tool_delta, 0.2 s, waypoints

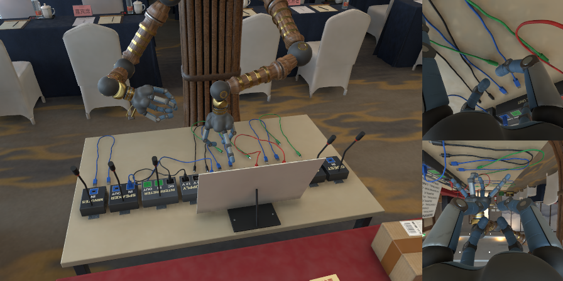R -176 741 1231, 86 48 17, 20 -62 76, 37, tips 0 -29 179, 29 0 178, 0 28 178, -29 0 179. L 39 914 1199, 0 100 0, 92 -1 39, 24, tips 0 22 163, 146 0 158, 0 -22 162, -144 0 159. Base. Camera 965, 0 60 80, 100 0 0

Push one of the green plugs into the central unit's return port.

R500500500500500500499t500500500i500500500m500500500r500500500 L498503515501500485501t500500500i500500500m500500500r498500498 B500500500
